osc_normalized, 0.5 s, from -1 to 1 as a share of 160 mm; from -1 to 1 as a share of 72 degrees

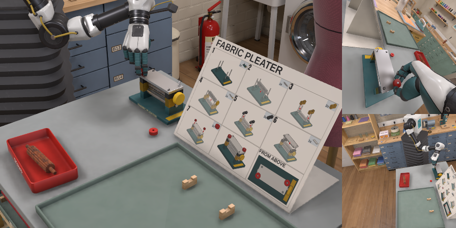R 429 -334 112, 0 0 -100, -14 -99 0, 17, tips 13 31 124, 24 63 125, 6 62 125, -10 43 56, -22 41 51. Base. Camera 434 -1702 786, 5 85 -52, 100 -6 0

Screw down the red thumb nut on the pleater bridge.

[-0.005, 0.000, 0.017, 0.003, 0.005, 0.442, 0.37, -0.024, -0.147, 0.033, 0.009, 0.100, 0.019, -0.001, 0.091, 0.015, 0.001, -0.008, 0.014, -0.003, -0.006, 0.012, 0.000, 0.000, 0.000]
